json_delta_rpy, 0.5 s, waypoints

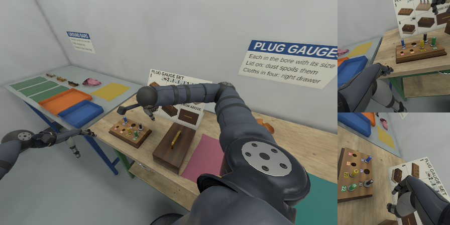R 494 -273 1049, -5 -20 -98, 94 -34 2, 14, tips 15 26 124, 15 68 125, 7 43 74, -10 40 66, -22 39 59. L 637 48 944, -24 -23 -94, -62 78 -3, 96, tips 15 12 123, 21 -106 124, 4 -106 125, -13 -107 122, -28 -104 102. Base. Head -41 41. Camera 113 -56 1452, 56 -50 -66, -66 -75 0

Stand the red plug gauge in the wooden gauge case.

{"right": {"position": {"x": -70.0, "y": -144.5, "z": 47.4}, "rotation": {"roll": 2.5, "pitch": 0.5, "yaw": -16.4}, "grip": 0.14, "thumb": {"thumb_x": 0.2, "thumb_y": 0.1, "thumb_z": 0.0}, "index": {"index_x": -0.4, "index_y": -0.7, "index_z": 0.7}, "middle": {"middle_x": -0.3, "middle_y": 0.1, "middle_z": -0.1}, "ring": {"ring_x": 0.0, "ring_y": 0.0, "ring_z": 0.2}, "little": {"little_x": 0.2, "little_y": 0.0, "little_z": 0.0}}, "left": {"position": {"x": 0.1, "y": 0.0, "z": 0.4}}}
